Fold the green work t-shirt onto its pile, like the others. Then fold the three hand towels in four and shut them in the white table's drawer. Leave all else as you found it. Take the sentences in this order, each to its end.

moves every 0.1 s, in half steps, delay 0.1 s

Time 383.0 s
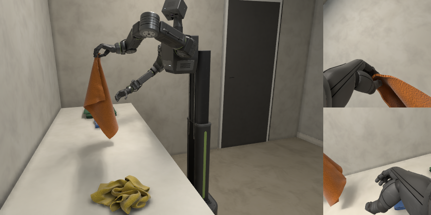C514 R420586674502550413400500497052t513507604i518571605m503572605r489572602l477574592e496529750 L407506581433570474570571508000t514460602i519449606m505453605r490458602l477456592e487470529

hold
hold
hold
hold
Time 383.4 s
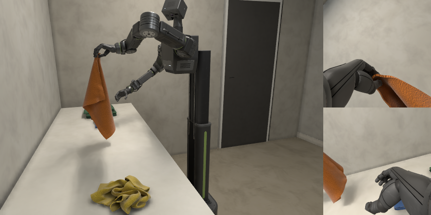C514 R420586674502550413400500497052t513507604i518571605m503572605r489572602l477574592e496529750 L407506581433570474570571508000t514460602i519449606m505453605r490458602l477456592e487470529

hold
hold
hold
hold
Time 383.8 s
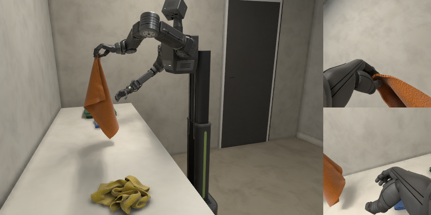C514 R420586674502550413400500497052t513507604i518571605m503572605r489572602l477574592e496529750 L407506581433570474570571508000t514460602i519449606m505453605r490458602l477456592e487470529

hold
hold
hold
hold
